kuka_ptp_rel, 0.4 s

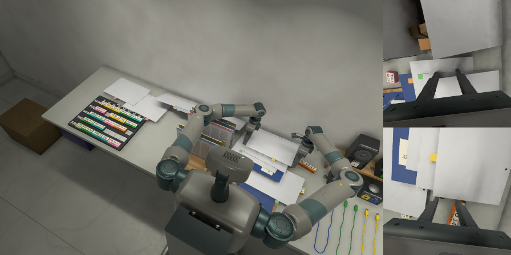R joints 85 35 -97 74 95 -85 -50, 687 -263 38, -14 3 -99, 99 -2 -14, 54. L joints 83 12 -92 64 -90 90 -39, 695 57 40, -13 4 -99, 99 -2 -13, 54. Torso joints 654. Base. Camera -367 -103 1387, 56 30 -77, 49 -87 2

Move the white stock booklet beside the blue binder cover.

R: PTP_REL {A1 0.17, A2 0.68, A3 0.25, A4 0.16, A5 0.04, A6 -0.41, A7 -0.50}
R: GRIP(53.9)
L: PTP_REL {A1 0.28, A2 0.87, A3 0.12, A4 0.86, A5 0.17, A6 0.28, A7 -0.03}
L: GRIP(54.0)
